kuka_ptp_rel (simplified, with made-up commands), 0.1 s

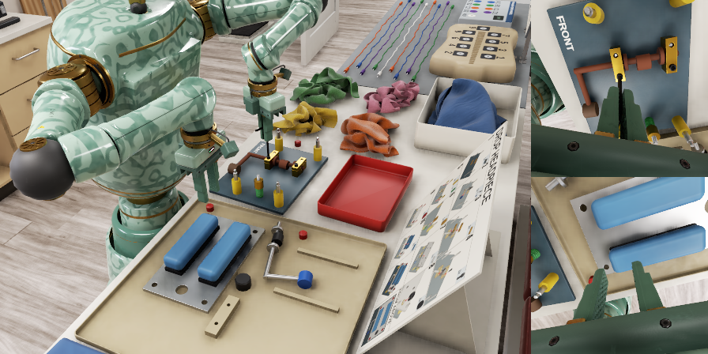R joints 107 58 -91 135 -121 109 45, 382 -215 131, 1 1 -100, -6 -100 -1, 30. L joints 113 25 -101 123 -114 96 -49, 379 63 112, 0 2 -100, 89 -46 -1, 4. Torso joints 241. Base. Camera 881 -894 737, -39 72 -57, 90 44 -6

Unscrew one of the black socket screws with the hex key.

R: PTP_REL {A1 -0.02, A2 0.04, A3 -0.01, A4 -0.03, A5 0.00, A6 -0.03, A7 -0.06}
L: PTP_REL {A1 -1.20, A2 0.14, A3 1.03, A4 0.20, A5 -1.64, A6 1.29, A7 12.11}
L: GRIP(0.1)
